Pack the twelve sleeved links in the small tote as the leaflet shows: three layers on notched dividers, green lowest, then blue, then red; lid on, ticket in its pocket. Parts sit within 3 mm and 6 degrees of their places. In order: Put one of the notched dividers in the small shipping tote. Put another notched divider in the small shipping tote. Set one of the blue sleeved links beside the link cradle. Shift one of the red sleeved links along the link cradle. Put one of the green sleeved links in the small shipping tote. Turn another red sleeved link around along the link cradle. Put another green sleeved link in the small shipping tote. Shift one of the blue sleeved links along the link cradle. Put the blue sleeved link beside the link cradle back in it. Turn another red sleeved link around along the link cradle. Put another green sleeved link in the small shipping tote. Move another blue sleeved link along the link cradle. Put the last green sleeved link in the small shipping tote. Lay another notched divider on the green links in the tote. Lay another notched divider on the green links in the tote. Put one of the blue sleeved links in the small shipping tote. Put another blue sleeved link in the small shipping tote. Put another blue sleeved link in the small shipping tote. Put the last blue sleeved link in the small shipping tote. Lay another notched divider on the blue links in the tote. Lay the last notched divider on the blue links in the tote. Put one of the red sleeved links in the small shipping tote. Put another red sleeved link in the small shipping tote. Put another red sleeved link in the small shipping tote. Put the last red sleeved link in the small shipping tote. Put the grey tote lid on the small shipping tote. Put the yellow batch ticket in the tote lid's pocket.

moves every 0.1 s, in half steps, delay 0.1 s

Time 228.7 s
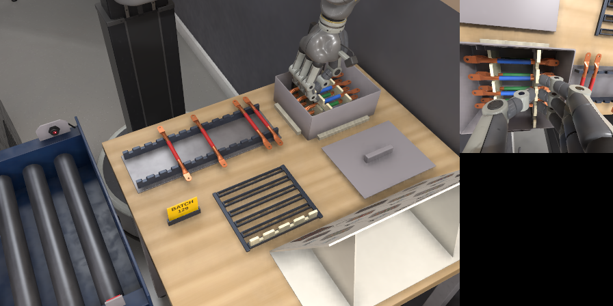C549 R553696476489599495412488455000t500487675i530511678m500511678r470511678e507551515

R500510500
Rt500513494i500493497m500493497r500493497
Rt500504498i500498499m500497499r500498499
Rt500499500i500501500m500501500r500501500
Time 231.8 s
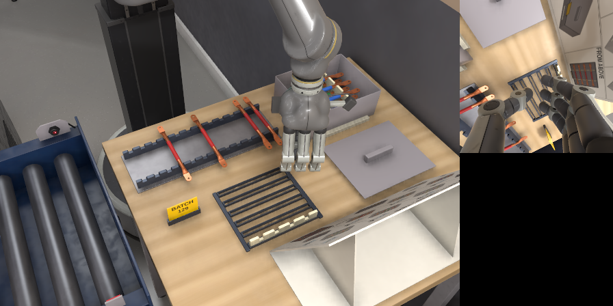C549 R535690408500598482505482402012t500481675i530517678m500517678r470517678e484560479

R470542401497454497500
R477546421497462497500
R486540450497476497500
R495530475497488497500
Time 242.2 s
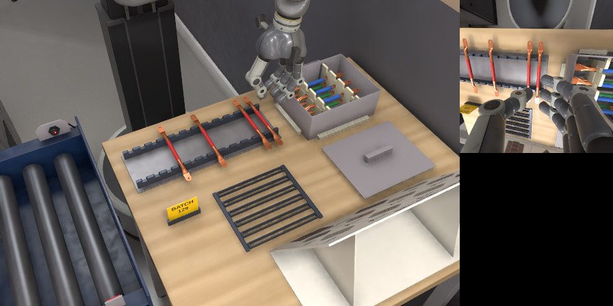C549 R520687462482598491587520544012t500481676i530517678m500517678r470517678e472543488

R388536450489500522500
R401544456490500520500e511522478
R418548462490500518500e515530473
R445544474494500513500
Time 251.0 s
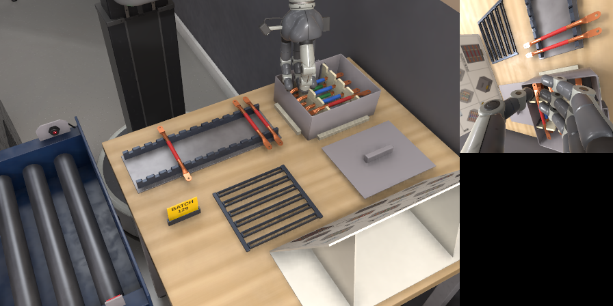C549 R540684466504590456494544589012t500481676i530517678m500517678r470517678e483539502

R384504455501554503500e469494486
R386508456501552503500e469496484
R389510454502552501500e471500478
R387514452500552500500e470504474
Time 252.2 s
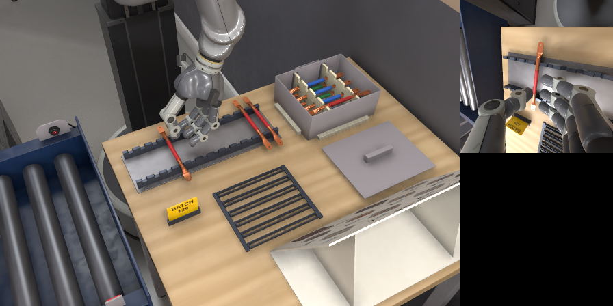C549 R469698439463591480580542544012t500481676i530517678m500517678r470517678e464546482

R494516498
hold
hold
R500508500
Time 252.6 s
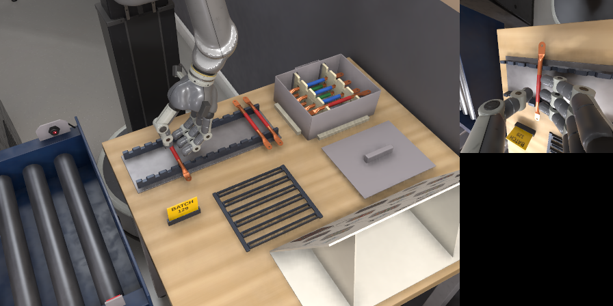C549 R467702437463591481581542541012t500481676i530517678m500517678r470517678e464549479

R501516498
R499520497
R496518499
R496516499
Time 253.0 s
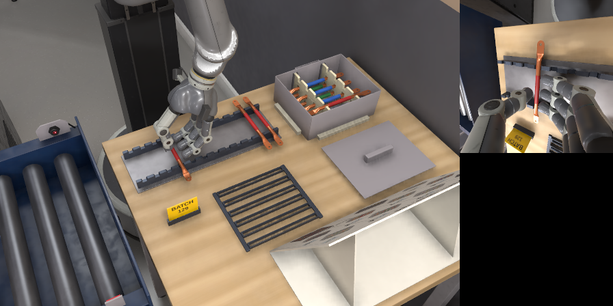C549 R466705437463591481581542541012t500481676i530517678m500517678r470517678e465551477

R497516497e500514487
Re499510491
hold
hold
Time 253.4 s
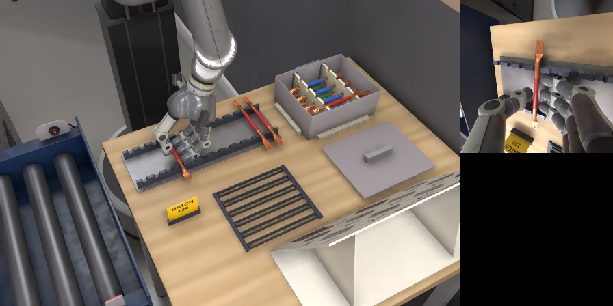C549 R466708437462591481581542541012t500481676i530517678m500517678r470517678e466554475

Rt500504500i500497500m500496500r500497500
R500500500t500505500i500496500m500495500r500496500
Rm500495500
Rt500499500i500496500m500495500r500496500
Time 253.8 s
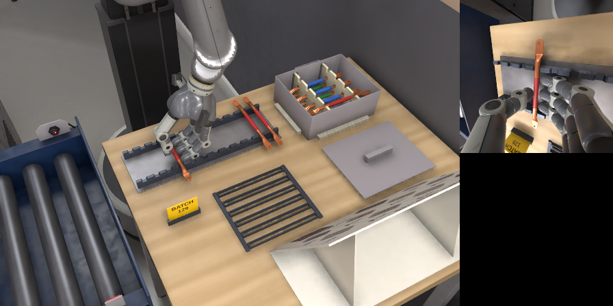C549 R466708437463591481581542541008t500483676i530515678m500514678r470515678e466553475

Rt500501499i500501500m500499499r500501500
Rt500507497i500498499m500497498r500498499
Rt500514495i500496498m500495498r500495498
Rt500517493i500493497m500492497r500493497
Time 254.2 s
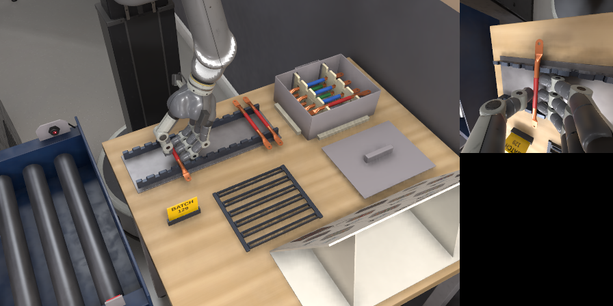C549 R466708437463591481581542541007t500483676i530514678m500513678r470514678e466553475

Ri500493497r500493497
Rr500493497
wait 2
R502492501
R502482501
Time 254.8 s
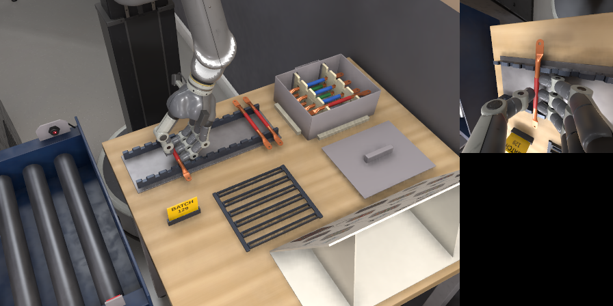C549 R466708437463591481581542541004t500485676i530513677m500513678r470513677e466553475

R509472505499504502500
R517464512499510502500
R545456525500522500500
R569452541500534500500
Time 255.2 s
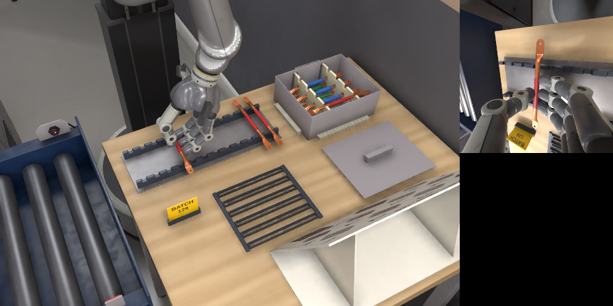C549 R469701439461590483583543536004t500486675i530513677m500513678r470513677e465550478

R589454551500544500500
R601460559502550501500e531504510
R605466560502552501500e534512504
R605472560502552501500e539516504
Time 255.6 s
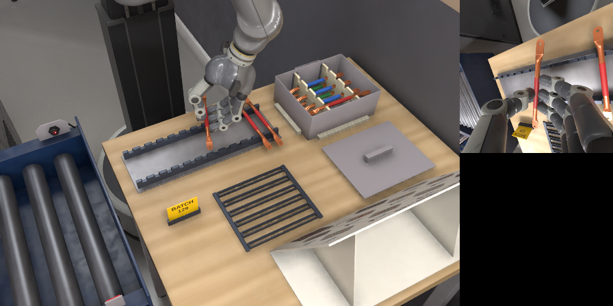C549 R489691451458591496590542506004t500486675i530513677m500513678r470513677e470547483

R606476563502552501500e541518502
R608478563502554501500e542520501
R606480563502554501500e540522500
R604484562502554501500
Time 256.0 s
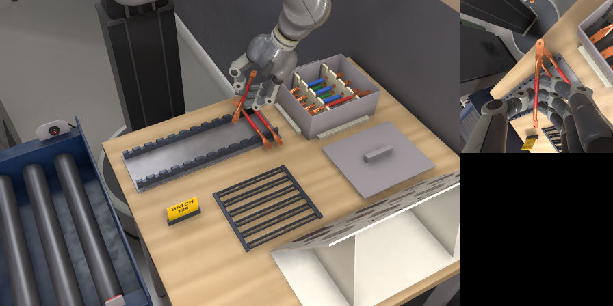C549 R512686464459590513585543471004t500486675i530513677m500513678r470513677e479550484

R606486563502554501500
R606490563502554501500
R606496563501554498500
R602502562501552498500
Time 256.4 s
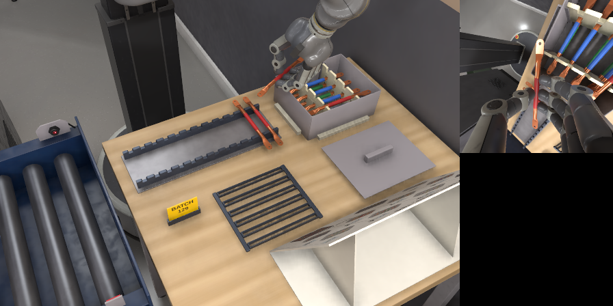C549 R536683479467590529566544439004t500486675i530513677m500513678r470513677e488555485

R591512556501548498500
R578520545501540498500
R552526529501528498500
R525526514501514498500
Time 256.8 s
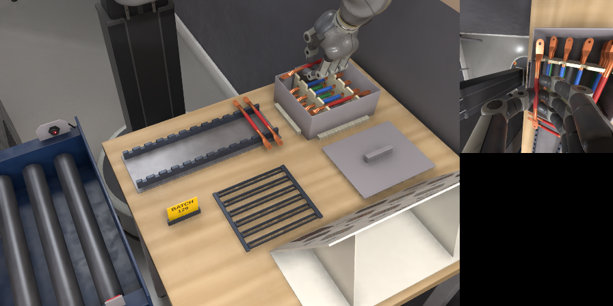C549 R555686491478590538544544421004t500486675i530513677m500513678r470513677e496561487

R507518504501506498500
hold
hold
R500500500
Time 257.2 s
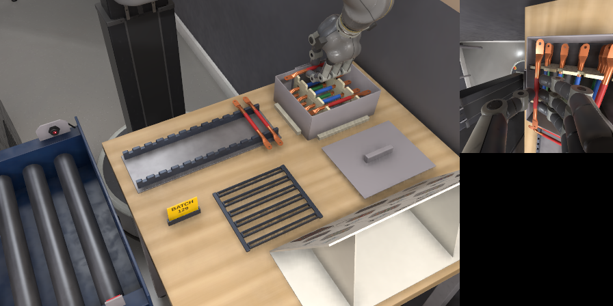C549 R557689492480590539541544420004t500486675i530513677m500513678r470513677e498564487

R500502500
R497516501
R496528505502500501500
R496532505
R499528502e504518489
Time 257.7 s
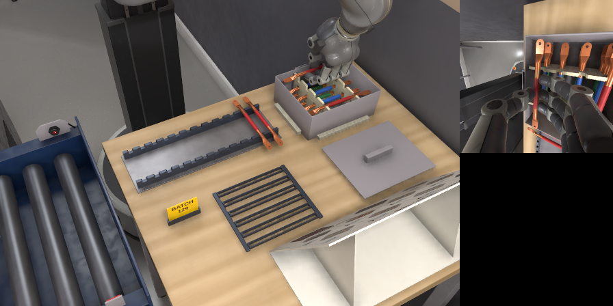C549 R557692492480590539540544420004t500486675i530513677m500513678r470513677e499565486

R499522502
R497518501
R500510500t500514494m500491496
Rt500510496i500495498m500493497r500495498
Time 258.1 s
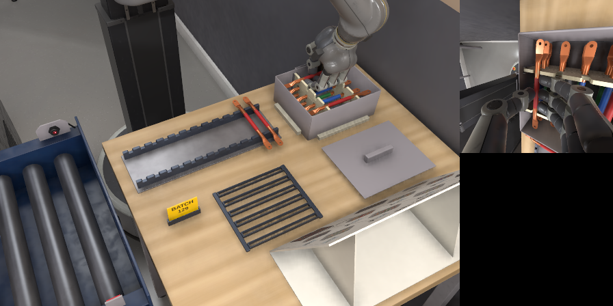C549 R557697493480590540540545420004t500486675i530513677m500513678r470513677e500569484

Rt500504498i500498499m500498499r500498499
Rt500499500i500501500m500501500r500501500
Rt500498500i500502500m500502500r500502500
Rt500498500i500503500m500503500r500503500
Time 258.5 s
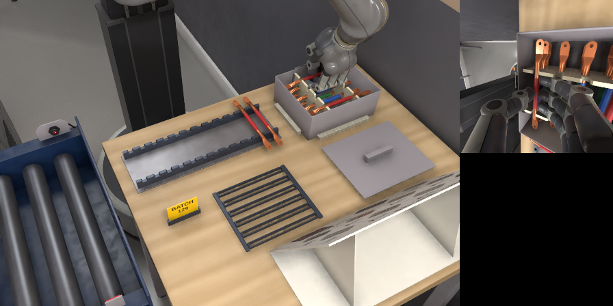C549 R557698493480590540540544420006t500484676i530514677m500513678r470513677e500569484

hold
Ri500501500r500501500
hold
Ri500499500
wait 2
R501492496
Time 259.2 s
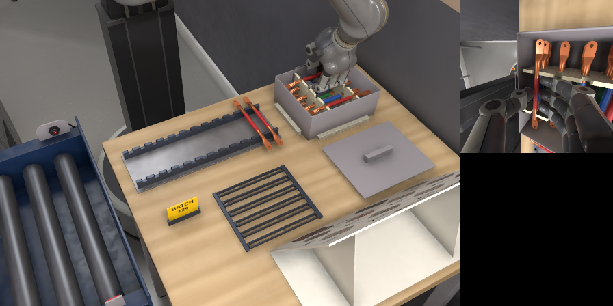C549 R557698493480590540540544420011t500482676i530515677m500516678r470516678e500569484

R502482492
R507468485t500499500i500501500m500501500
R507456479500496500500
R498448472496484499500r500501500
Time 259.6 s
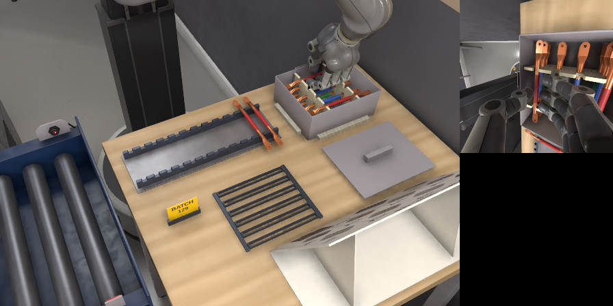C549 R558693490480590539541544420011t500482676i530516677m500517678r470516678e500567484

R482448469495470496500t500499500
R465452464492452493500i500501501
R451462462490438493500
R446472464490432491500
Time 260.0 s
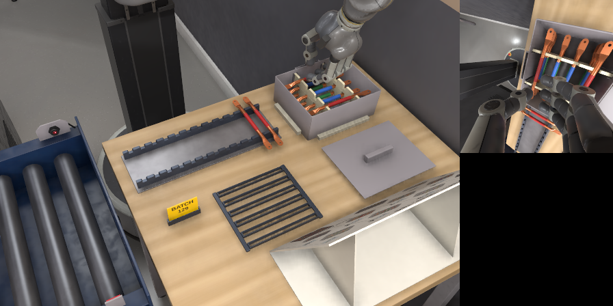C549 R552682482474593528564538433013t500481676i530517678m500517678r470517678e496560487

R444480466491430489500
R439490466492430487500
R437498468494430486500e442458505
R437510468497430484500
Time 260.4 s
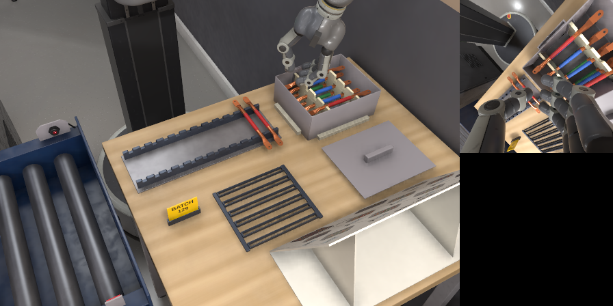C549 R539679474474596508593527474013t500481676i530517678m500517678r470517678e487549491

R437520468498432485500
R440536471500436485500
R445552474502440488500
R457570478503452490500
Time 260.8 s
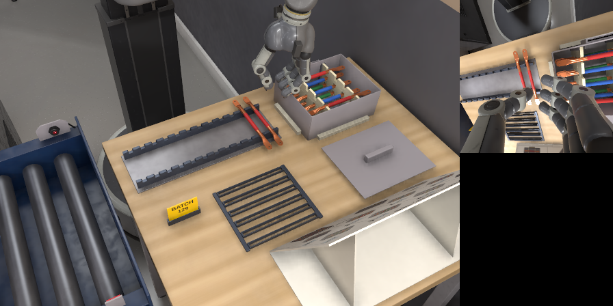C549 R526685467485599496596515524013t500481676i530517678m500517678r470517678e474543490

R469580484502468492500
R483566493501482496500
R494544498
R498520499
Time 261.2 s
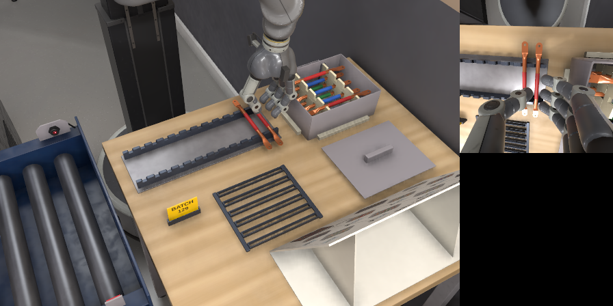C549 R521700464490599496589511545013t500481676i530517678m500517678r470517678e473549482

hold
hold
hold
R501508498
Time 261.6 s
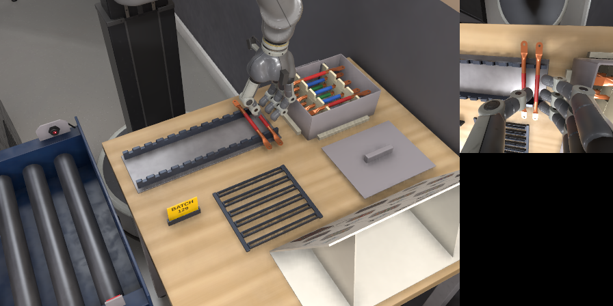C549 R520702464490599495589511545013t500481676i530517678m500517678r470517678e474551481

R501516498
R500520500
R498520499
R498518499
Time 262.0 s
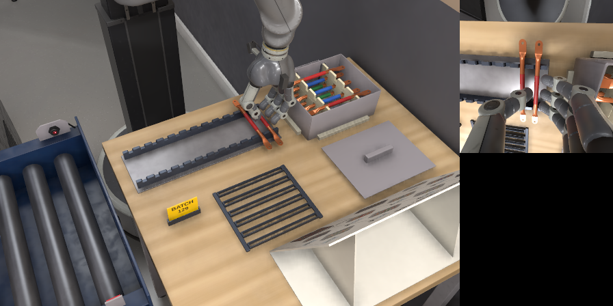C549 R520705464490599495589511544013t500481676i530517678m500517678r470517678e476552480

R500514500
R499508502
R497504501t500499500
hold
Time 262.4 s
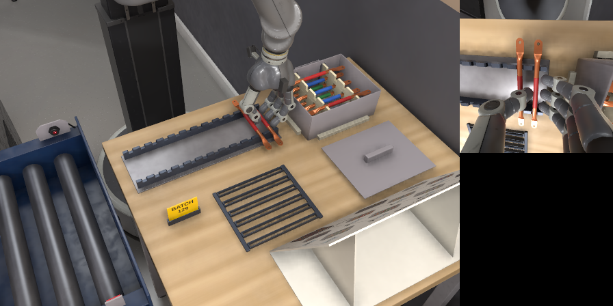C549 R520708464490599495589511544012t500482676i530517678m500517678r470517678e477554479

Rt500503501i500495500m500496500r500497501
Rt500504501i500494500m500495500r500496501
Rm500495500r500496500
Rt500499500m500495500r500494500
Rt500503498i500497499m500498499r500498499
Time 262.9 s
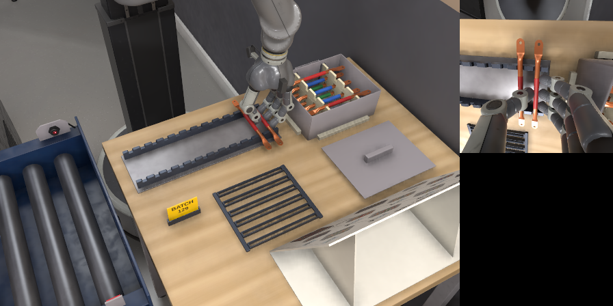C549 R520708464490599495589511544007t500484676i530513679m500514678r470514679e477554479

Rt500509496i500495498m500496498r500496498
Rt500516494i500492497m500494497r500494497
Rt500517493i500492496m500493497r500493497
Rr500492497
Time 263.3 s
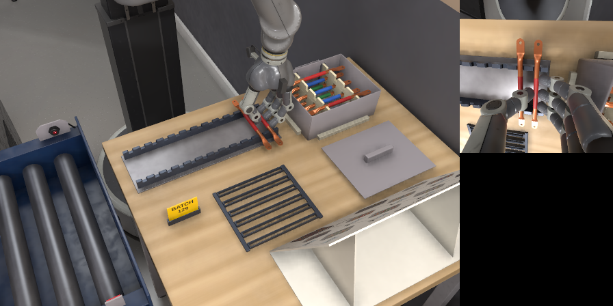C549 R520708464490599495589511544005t500485676i530512678m500513678r470513678e477554479

Ri500491496
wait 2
R500490500
R500480500
R502466501501502498500
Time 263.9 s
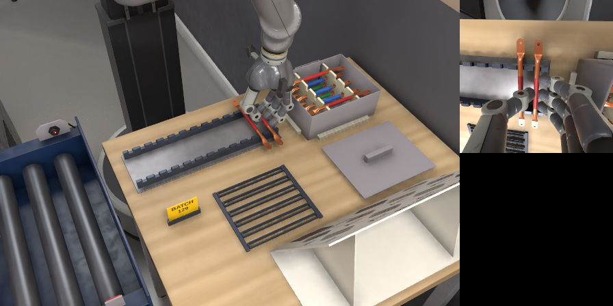C549 R520707464490599495589511544004t500486676i530512678m500513678r470513678e477554480

R506450502501506498500
R517428507500518500500
R531414516499534502500
R547422523500550500500e496470532
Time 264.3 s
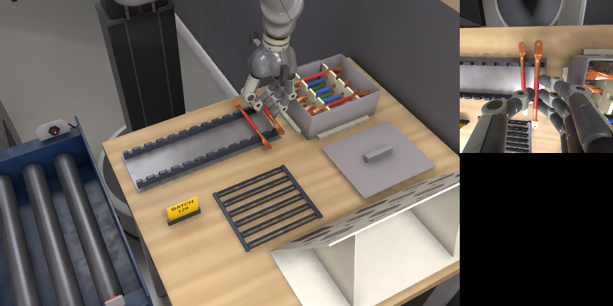C549 R522696465491599496592510538004t500486676i530512678m500513678r470513678e472547484

R558440529502562501500
R564460531502570501500
R567474534500574500500
R566484536500574500500
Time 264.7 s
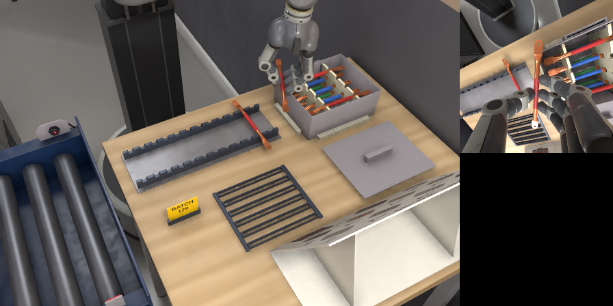C549 R534682471490599500599510494004t500486676i530512678m500513678r470513678e475542491

R564494535501572498500
R563504532501572498500
R563512532501572498500
R559522531501566498500
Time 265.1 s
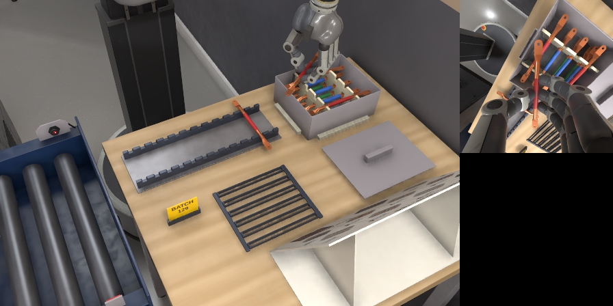C549 R548680479492600505581510442004t500486676i530512678m500513678r470513678e484545495

R552528527501558498500
R536530518499542497500
R518528510498522499500
R507516504500508500500
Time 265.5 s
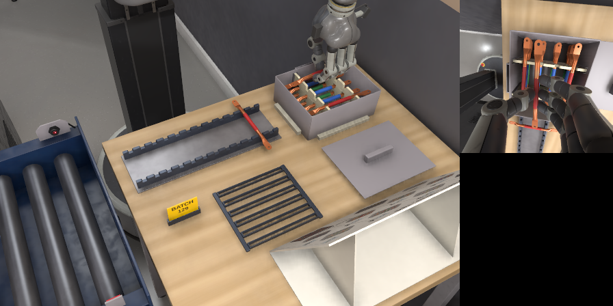C549 R560686484495600508548510413004t500486676i530512678m500513678r470513678e493550497

R502504501501502498500
hold
hold
R500516500500500500500
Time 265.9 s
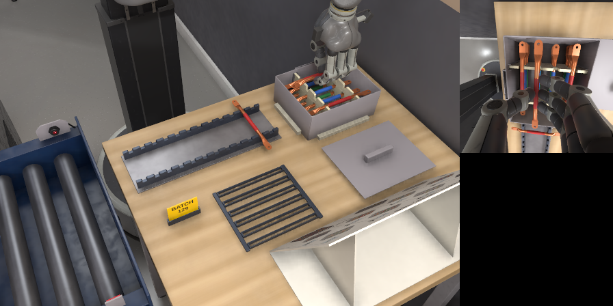C549 R561688485496600508545509411004t500486676i530512678m500513678r470513678e495551497

R500530500500502500500
R500532500
R497528501
R498522499
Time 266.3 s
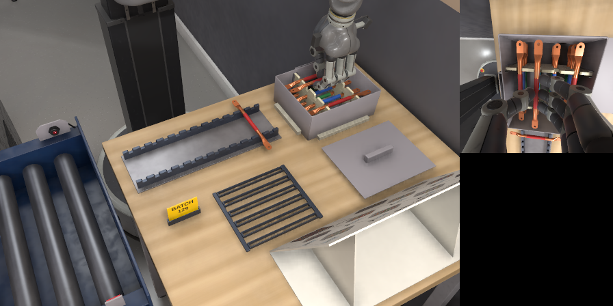C549 R561693485496600509544510411004t500486676i530512678m500513678r470513678e497554495

R498518499
R500510500
Rt500511496i500494498m500494498r500494498
Rt500504498i500498499m500498499r500498499
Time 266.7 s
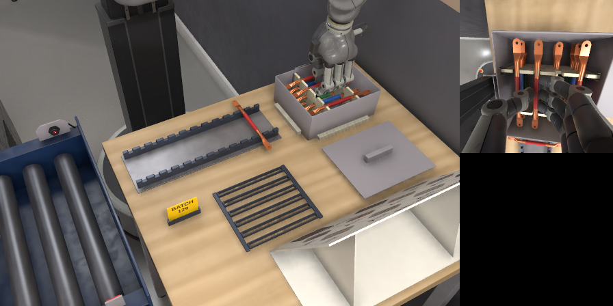C549 R561697485496600509544510411004t500486676i530512678m500513678r470513678e499556495

Rt500499500i500501500m500501500r500501500
Rt500498500i500502500m500502500r500502500
Rt500497500i500503500m500503500r500503500
hold
hold
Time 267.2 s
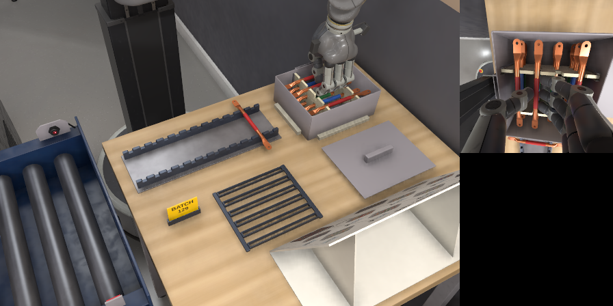C549 R561697485496600508544509411009t500483676i530515678m500515678r470516678e499556495

Ri500501500
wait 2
R500490500
R501480498e488492498
R499466496
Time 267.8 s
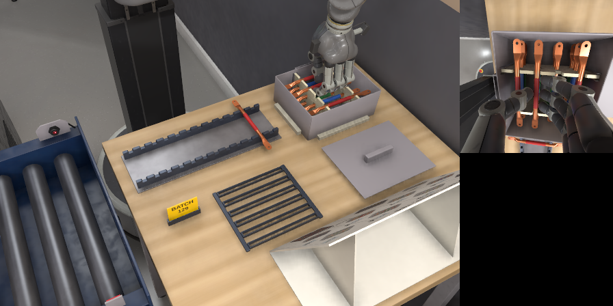C549 R561697485496600508544509411011t500482676i530516678m500516678r470517678e498555495

R495456494500498500500
R488450490498486499500
R476452484498474499500
R458464474497460497500
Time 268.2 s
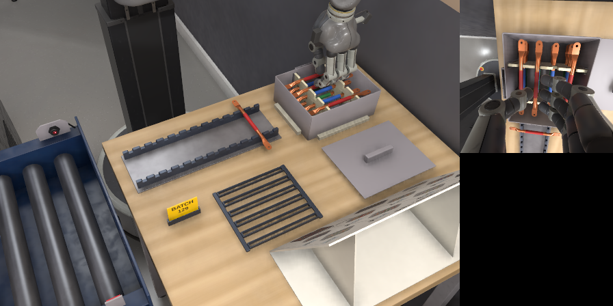C549 R560688484496600507548508413011t500482676i530516678m500516678r470517678e493550496

R443478469495448496500
R435490467495440496500
R431498468495434494500
R427508465495434494500
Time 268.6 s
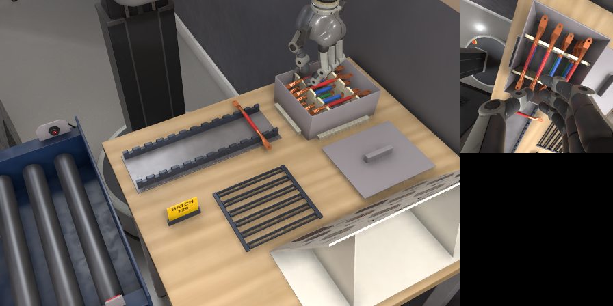C549 R548682477497600502577504437011t500482676i530516678m500516678r470517678e483543495

R427514465496434492500
R429520467498434493500
R427526466498434493500
R427534465500434492500e433516452
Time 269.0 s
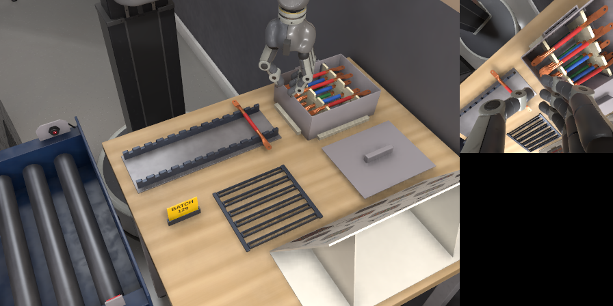C549 R532685470503600499599497483011t500482676i530516678m500516678r470517678e470541491

R429542465502436492500e430526442
R436550469502444494500e442536444
R447554475502452494500e455540450
R467546485501470496500e476534463
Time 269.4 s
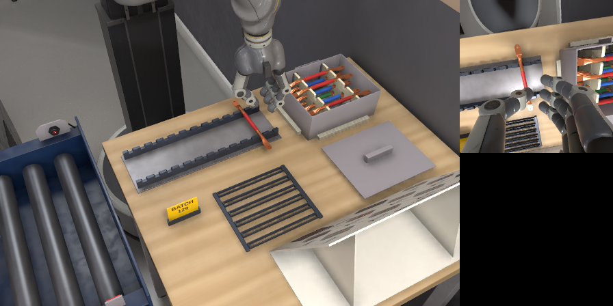C549 R517694462508600503595491531011t500482676i530516678m500516678r470517678e455546480

R483534493501486498500
R494518498
hold
hold
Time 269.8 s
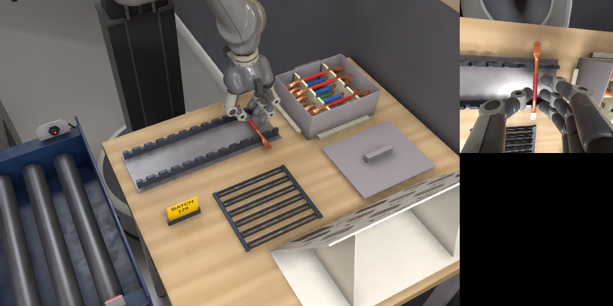C549 R512702460510599505589489545011t500482676i530516678m500516678r470517678e452552473

hold
R500508500
R500516500
R500520500
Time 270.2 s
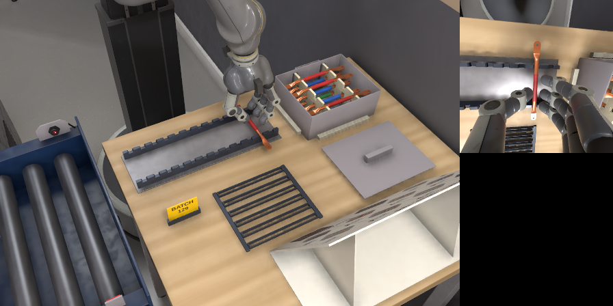C549 R512702460510599505589489545011t500482676i530516678m500516678r470517678e453552473

R502518501
R502516501
R500516500
R500510500
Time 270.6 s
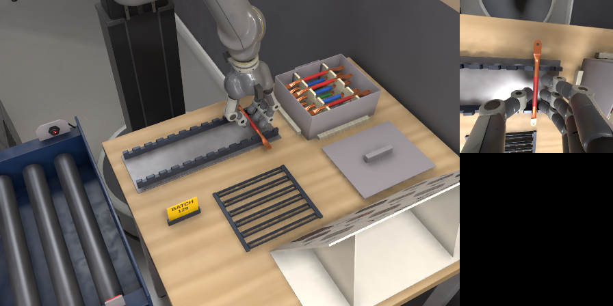C549 R512706460510599505589489545011t500482676i530516678m500516678r470517678e455554472

hold
hold
Rt500504500i500495500m500496500r500495500
Rt500505500i500494500m500495500
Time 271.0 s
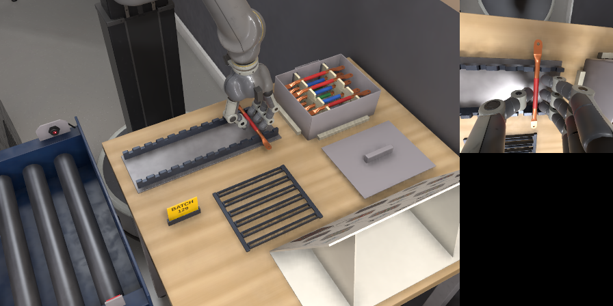C549 R512708460510599505589489545011t500482676i530516678m500516678r470517678e456555471

Rt500505500m500495500r500494500
Rt500500499i500499500m500498500r500499500
Rt500506497i500496498m500497498r500497498
Rt500512495i500493497m500495497r500494497
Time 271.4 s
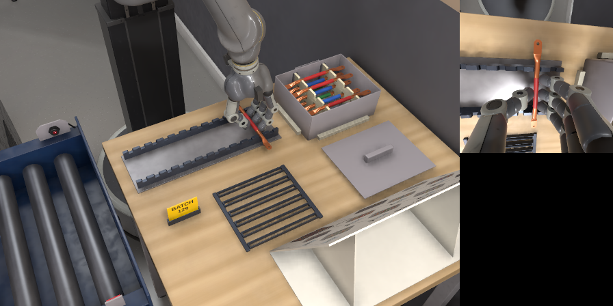C549 R512708460510599505589489545007t500483676i530513679m500513679r470513679e456555471

Rt500516493i500491496m500492496r500492496
Rm500493497
Rr500492497
hold
